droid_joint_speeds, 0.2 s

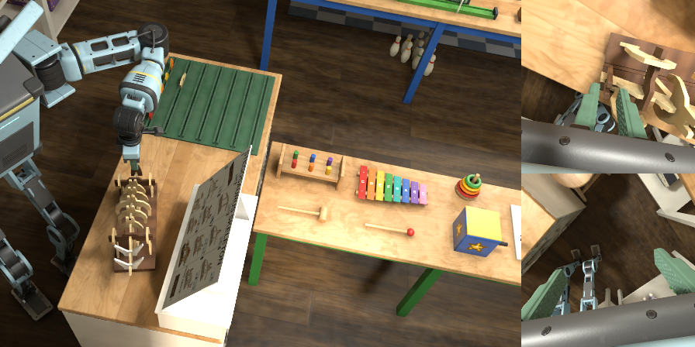R joints -2 131 34 104 127 -84 33, 433 -345 374, 0 0 -100, 0 -100 0, 110. L joints 116 71 -101 135 87 -85 109, 344 299 157, 0 0 -100, 71 -70 -1, 22. Torso joints 453. Base. Camera 1212 -321 1567, -31 50 -81, 77 64 9

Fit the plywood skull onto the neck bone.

[0.00, 0.00, 0.00, 0.00, 0.00, 0.00, 0.01, 0.00, 0.09, 0.22, 0.09, 0.07, 0.13, -0.13, -0.37, 0.80, 0.000, 0.000, 0.000, 0.00]
